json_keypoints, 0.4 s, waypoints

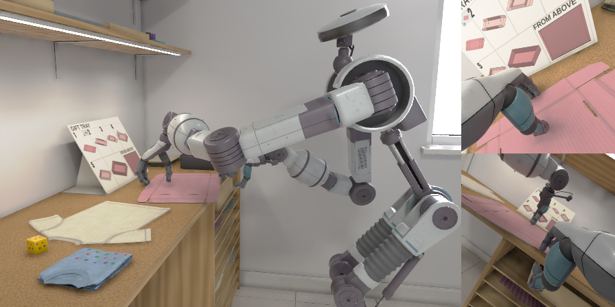R 588 -177 -5, 47 8 -88, 87 14 48, 23, tips 25 28 134, 25 89 135, 8 55 93. L 875 -76 27, -14 -2 -99, -98 -14 14, 71, tips 21 -13 153, 29 -103 155, 6 -104 154. Base. Camera 310 1510 428, 16 -97 -17, -99 -16 0
{"right": {"points": [531.1, -185.6, 100.7, 569.0, -179.5, -15.0, 606.6, -173.6, 5.7], "thumb": [24.6, 28.2, 133.6], "index": [24.9, 89.1, 135.1], "middle": [8.3, 54.8, 93.1]}, "left": {"points": [891.8, -73.8, 145.7, 831.0, -82.4, 33.1, 919.8, -70.0, 20.6], "thumb": [21.3, -12.7, 153.3], "index": [29.4, -103.2, 154.8], "middle": [5.7, -104.2, 154.3]}, "base": [0.0, 0.0, 0.000]}

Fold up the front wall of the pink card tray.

{"right": {"points": [531.3, -185.4, 100.7, 569.3, -179.5, -15.0, 606.6, -173.6, 5.5], "thumb": [24.6, 28.3, 133.7], "index": [25.0, 89.4, 135.0], "middle": [8.3, 54.8, 92.9]}, "left": {"points": [866.9, -73.7, 143.6, 805.2, -82.4, 31.6, 893.3, -70.1, 18.2], "thumb": [21.1, -12.8, 153.2], "index": [30.4, -103.1, 154.7], "middle": [5.7, -101.7, 155.3]}}
